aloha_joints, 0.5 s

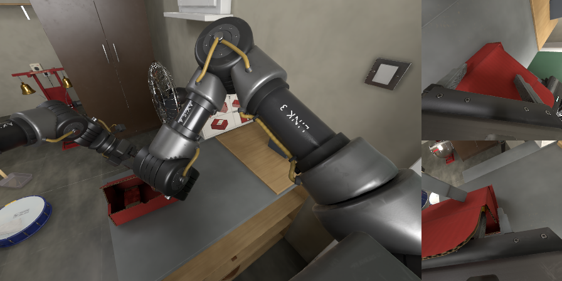R joints 116 -3 -125 126 -73 -36 44, 528 -84 964, 71 0 -71, -5 -100 -5, 26. L joints 100 8 -115 63 -41 48 -61, 611 -10 968, -22 -58 -79, -64 -52 56, 105. Torso joints 708. Base. Camera 128 -38 1416, 71 -35 -62, -44 -90 0
[1.750, 0.137, -2.012, 1.092, -0.724, 0.838, -1.073, 0.95, 2.017, -0.045, -2.188, 2.202, -1.278, -0.622, 0.763, 0.24, 0.708, 0.000, 0.000, 0.000]

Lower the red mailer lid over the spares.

[1.746, 0.136, -2.013, 1.099, -0.724, 0.822, -1.070, 0.95, 2.055, 0.060, -2.159, 2.345, -1.250, -0.695, 0.829, 0.24, 0.708, 0.000, 0.000, 0.000]
